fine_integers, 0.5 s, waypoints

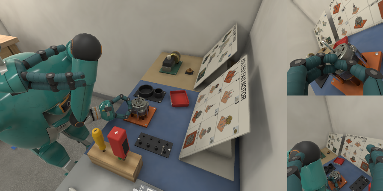R 386 -55 1213, 53 84 -9, 83 -54 -16, 126, tips 0 -75 146, 12 74 147, -12 74 147. L 417 150 891, 68 73 -10, 47 -53 -70, 0, tips 0 7 129, 12 -4 130, -12 -5 130. Base. Camera 697 -286 1387, -33 68 -66, 92 39 -6
38575,-5471,121256,-17238,-7821,-14373,12610,0,-7488,14559,1151,7362,14674,-1152,7362,14674,41693,15003,89088,-18075,-319,-11323,0,0,704,12888,1152,-371,12969,-1152,-453,13025,0,0,0

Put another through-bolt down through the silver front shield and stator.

38573,-5467,121258,-17237,-7822,-14374,12610,0,-7487,14560,1152,7360,14675,-1152,7360,14675,41769,14939,88721,-18075,-319,-11322,0,0,594,12852,1152,-280,12888,-1151,-181,12869,-6,-10,-1
